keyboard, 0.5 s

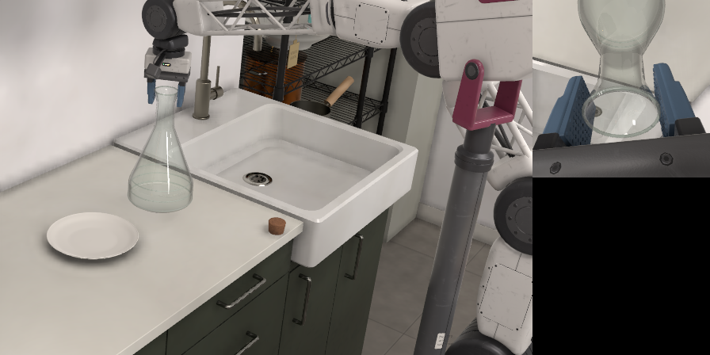R -146 731 1837, 0 100 0, -100 0 3, 52. Camera 1933, 5 44 90, 99 -10 0

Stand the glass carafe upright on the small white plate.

> a76 r1 s81 x10
